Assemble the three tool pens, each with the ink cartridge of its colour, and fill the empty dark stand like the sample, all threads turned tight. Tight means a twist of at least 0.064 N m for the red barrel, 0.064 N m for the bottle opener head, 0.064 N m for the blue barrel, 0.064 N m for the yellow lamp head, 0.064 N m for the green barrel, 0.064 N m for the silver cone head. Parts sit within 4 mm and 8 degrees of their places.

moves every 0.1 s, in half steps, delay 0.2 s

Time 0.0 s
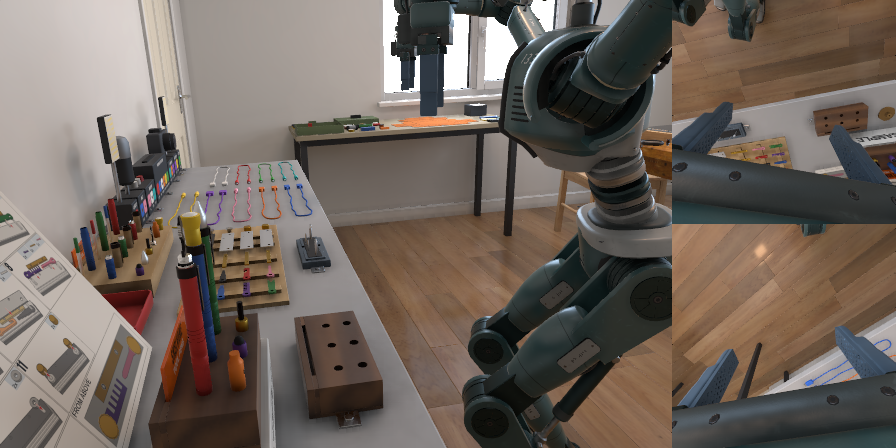C518 R550519606500600500473500404110e624470620 L532518426500600500472500404110e591476380

hold
R500494500 L500494500
R500482500e500482500 L500482500e500482500
R500464500e500464500 L500464500e500464500
R500452500e500454500 L500452500e500454500
R500448500e501454498 L500448500e501452502
R500454500e501456498 L500454500e501456502
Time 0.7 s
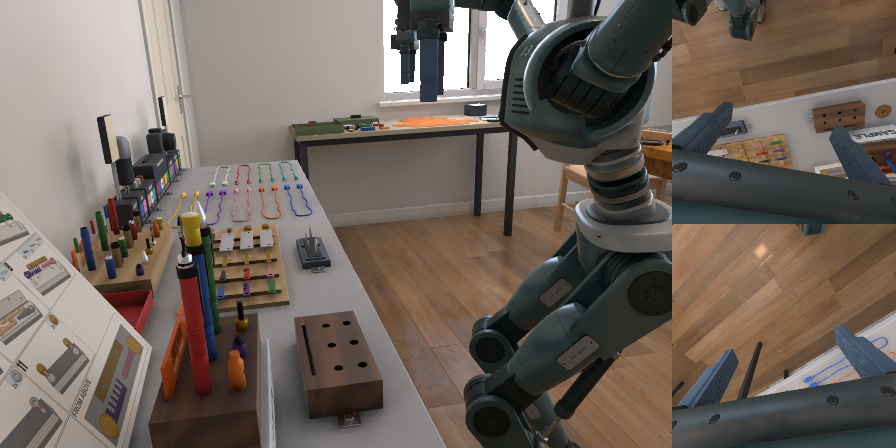C518 R551513606500600500473500404110e624466620 L532512426500600500472500404110e591472380

R500460500e500460500 L500460500e500460500
R500466500e499462502 L500466500e499464498
R500478500e499468504 L500478500e499470496
R500492500
hold
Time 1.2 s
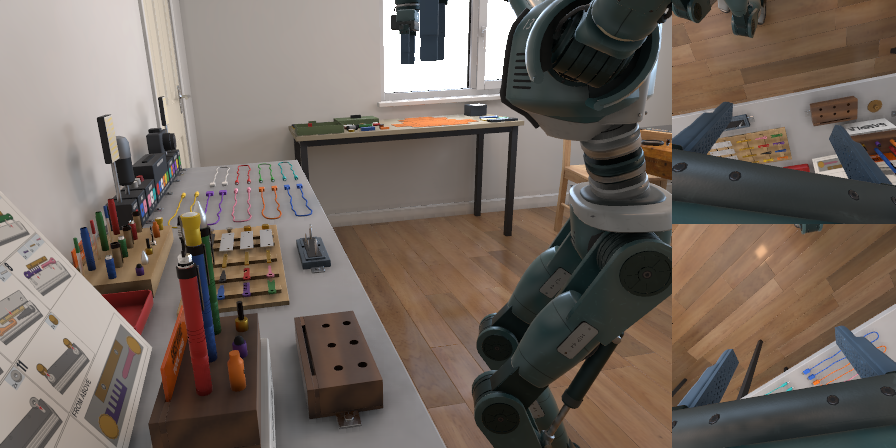C518 R551502606500600500473500404110e624454620 L532501425500600500472500404110e591460380

hold
hold
hold
hold
L496500499499500502500
L488504498500502506500
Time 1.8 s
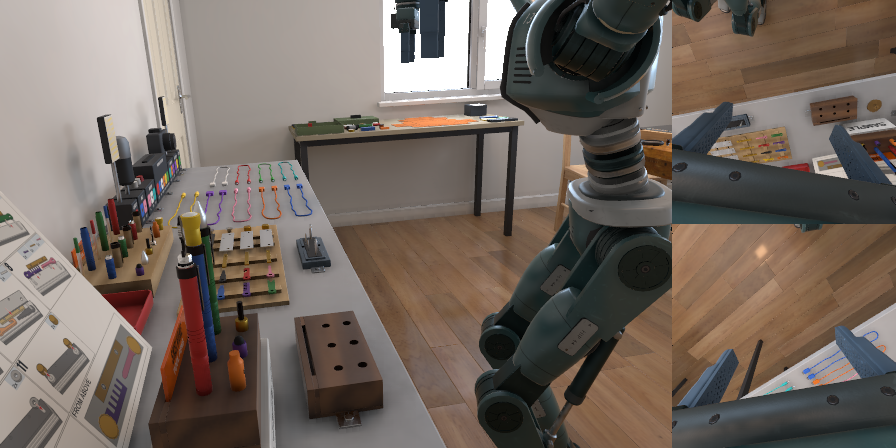C518 R551502606500600500473500404110e624452620 L532501425500600500472500404110e591459380

L478510497503504511500
L467514498504506516500e498512493
L459516498502510520500e500512494
L451518498501512523500e498518491
L442518497502514528500e495524488
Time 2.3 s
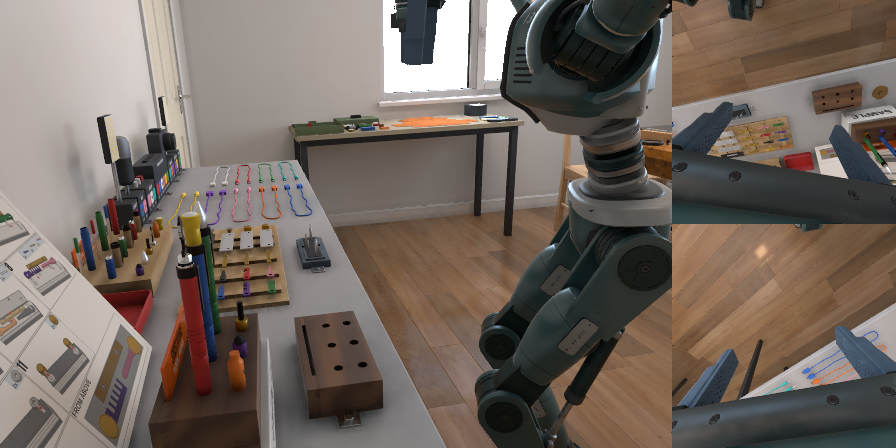C518 R550502606500600500473500404110e624452620 L527503425491600502469499405110e591461379

L434516499502518534500e496528486
L429516501501522538500e494534486
L422512508498526541500e492536485
L418506515496530547500e489536488
L416500521495534551500
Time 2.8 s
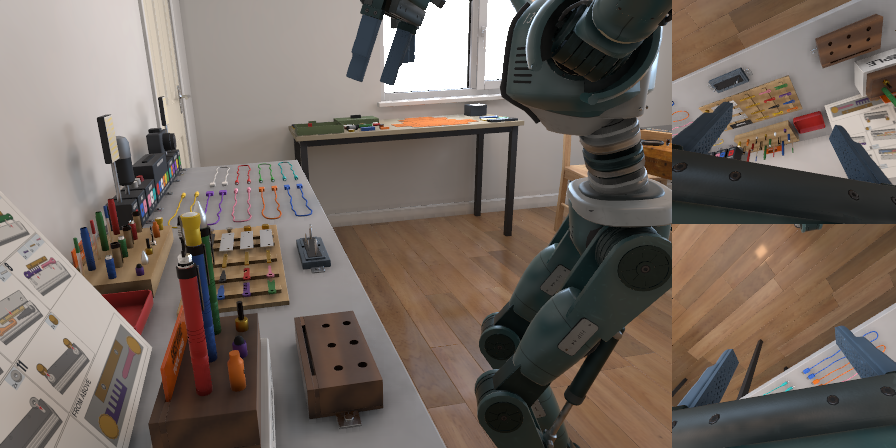C518 R551502606500600500473500404110e624452620 L510508425463592507455488412110e589467376

L417492532492538554500
L422484543488544559500e480544490
L432474559487548563500e480546492
L443462573484552568500e479542494
L460454586481556571500e473542498
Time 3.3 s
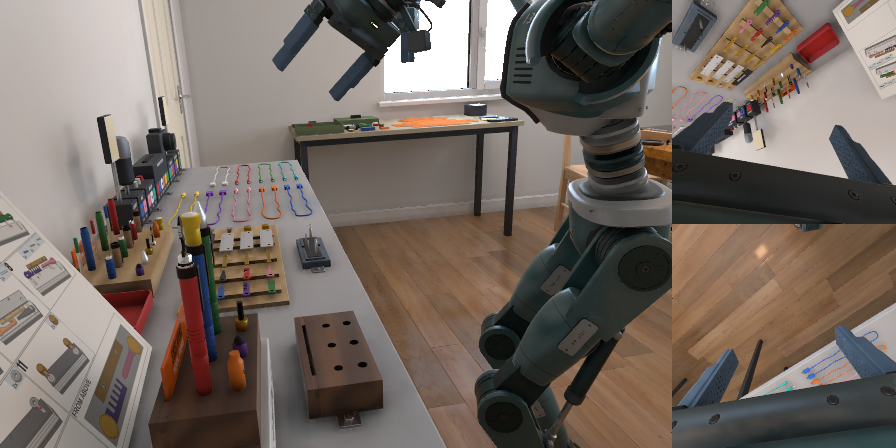C518 R550502606500600500473500404110e624452620 L488506433428566522440456434110e585478372

L479446598477558577500e471544500
L497440606473560582500e468542503
L516434605469560589500e467536505
L529426592462554597500e472530504
L535420571457548608500e475524507
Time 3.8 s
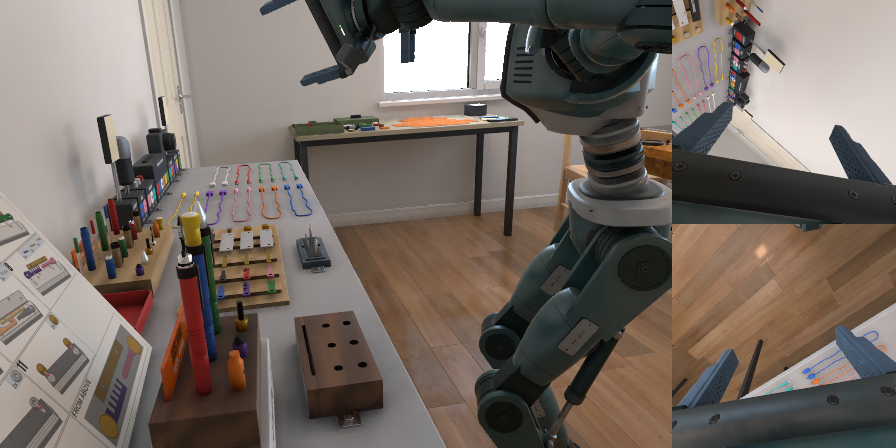C518 R551502606500600500473500404110e624452620 L482493459419517557464409477110e577490372

L536426548448538616500
L540442535444532623500
L550464536442530624500e477512508
Re500496500 L565492540440534622500e476504510
L577520544440538618500e474502509
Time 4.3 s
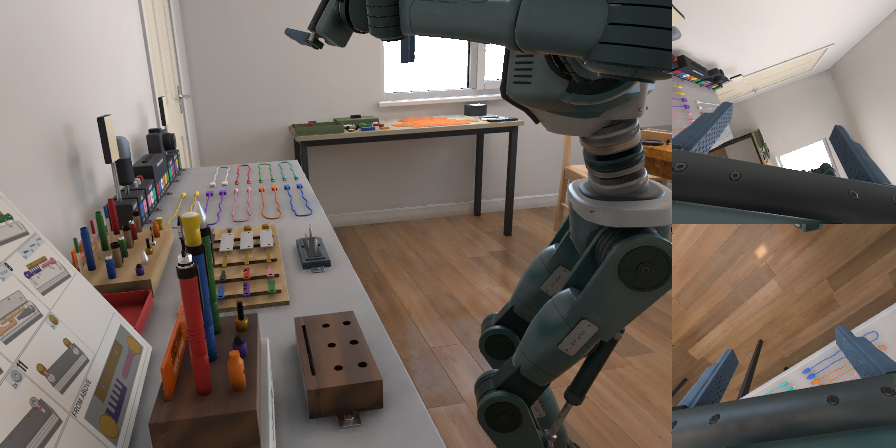C518 R550502606500600500473500404110e624452620 L494475475457481588571432520110e569497374

Re501500498 L589550545436546623500e471498512
L582574533437550613500e471494514
Re501498498 L575590516437552606500e473488513
L556600496440552597500e478486512
Re501498498 L537598476441552587500e478484512
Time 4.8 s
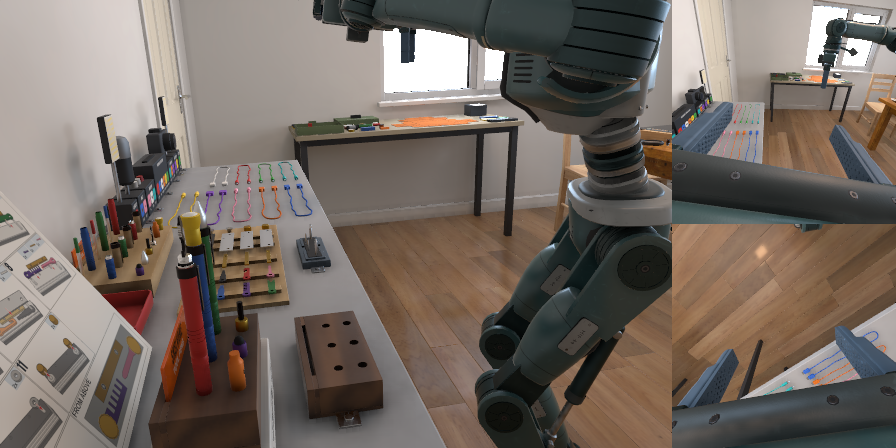C518 R551502606500600500473500404110e624452620 L512486484501510599596526496110e564497376

Re499506502 L517596457441552578500e478482512
L503588442442550568500e481480513
L493576433441548557500e484478510
L483562424443544550500e486476511
L478546420446540542500e489478509
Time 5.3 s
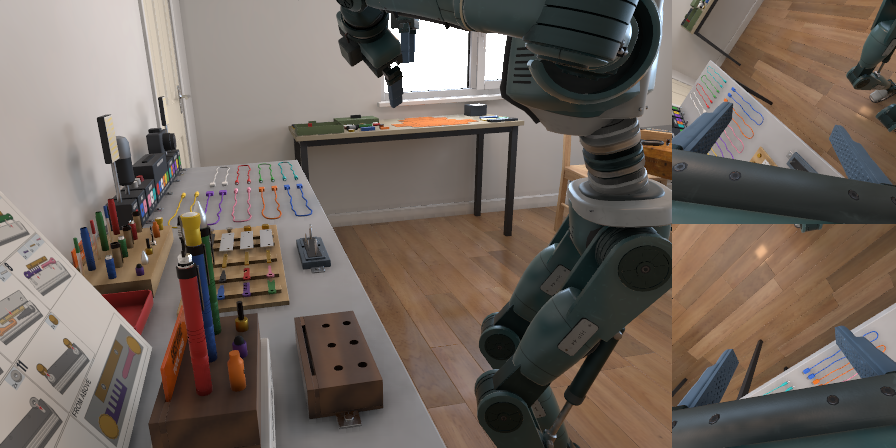C518 R550502606500600500473500404110e624452620 L518511473517567572542562433110e559492379

L474532419448536534500e489480509
L475520424452532527500e491480508
L478512429456526520500e494482507
L480504435462522516500e496484505
L481498444467518513500e496486505
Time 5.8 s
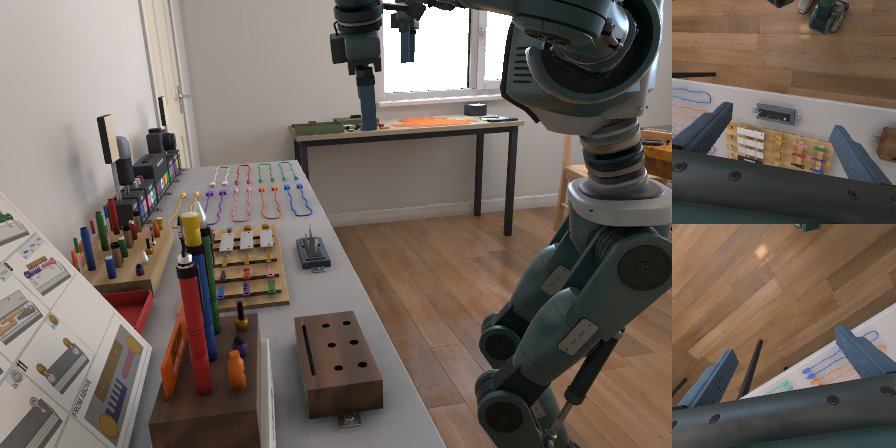C518 R550502606500600500473500404110e624452620 L512521452507596528496528404110e556487381

L487494454472512508500e497490503
L489494466479508506500e499490502
L492496477486506504500
L496498486493504502500
hold
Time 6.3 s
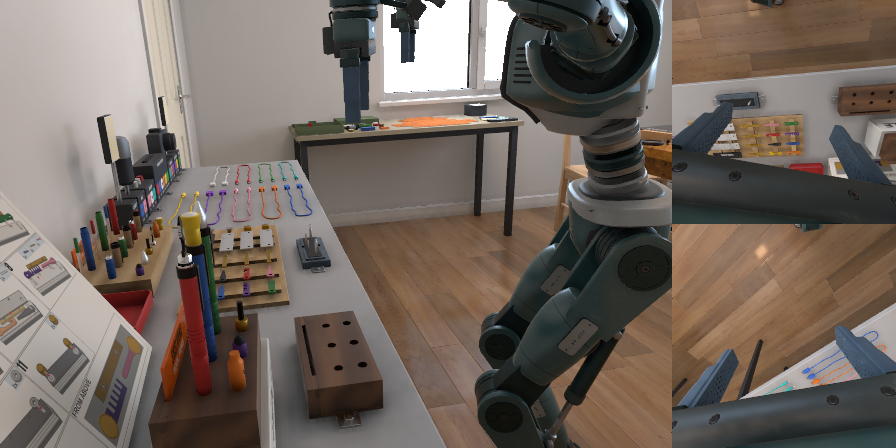C518 R551502606500600500473500404110e624452620 L508520439500600502482502402110e555483382

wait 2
R499500502
R497500503501500502500
R493502508502500507500
R487502515503498511500
R481502521504498514500e510502503
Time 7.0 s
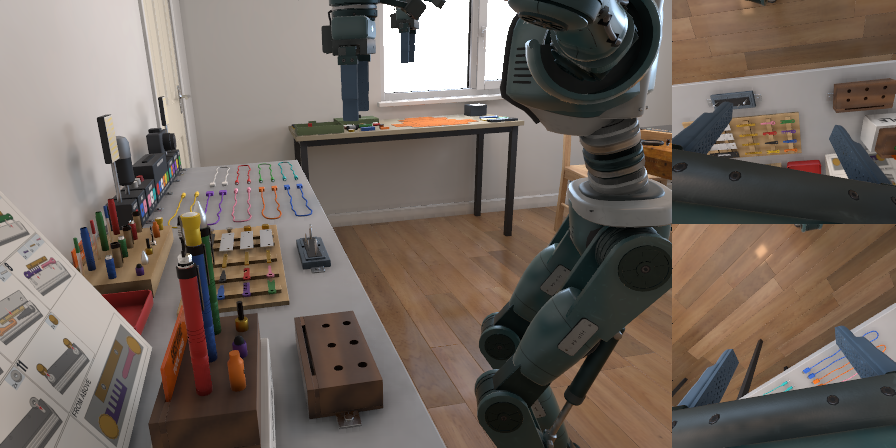C518 R550502606499600501473500404110e624452620 L508520438500600500481500402110e555483382

R477502529505498518500e514502502
R471502533508496523500e518506503
R468500538509494526500e521510506
R465496546512492529500e523512507
R462494551515490534500e527514508
